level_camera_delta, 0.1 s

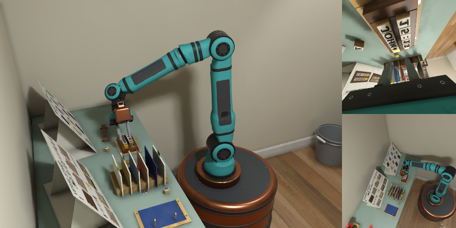R -221 881 1300, 24 72 -66, 94 0 34, 34. Camera 960, 0 50 86, 100 1 0

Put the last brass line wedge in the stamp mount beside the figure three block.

R494455534500539500501
